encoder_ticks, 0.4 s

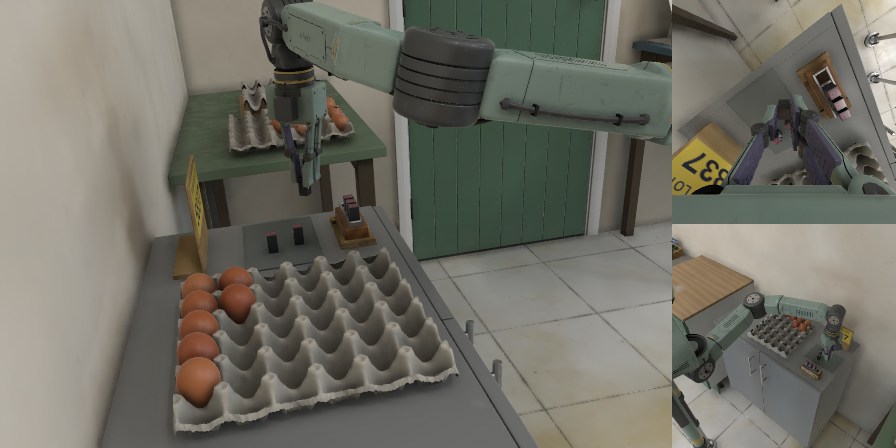R joints -20 103 86 82 79 95 49, 770 -211 106, 2 -1 -100, -93 36 -2, 16. Torso joints 608. Base. Camera 632 744 435, 9 -91 -41, -99 -6 -9
1815,3215,3024,2976,2949,3130,2609,16,608,0,0,2048

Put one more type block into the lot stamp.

1774,3252,3025,3139,2919,3097,2131,13,608,0,0,2048
